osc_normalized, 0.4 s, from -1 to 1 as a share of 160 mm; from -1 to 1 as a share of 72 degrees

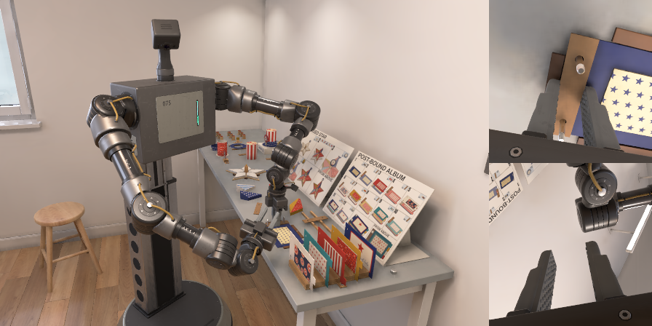R 538 32 169, -22 91 34, -92 -31 25, 32. L 421 226 16, 0 0 -100, 86 -52 0, 23. Base. Camera 1176 -818 731, -63 70 -34, 74 67 1

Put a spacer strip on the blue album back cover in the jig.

[0.000, 0.000, 0.000, 0.000, 0.000, 0.000, 0.43, 0.002, 0.001, 0.000, 0.000, 0.000, 0.000, 0.31, 0.000, 0.000, 0.000]
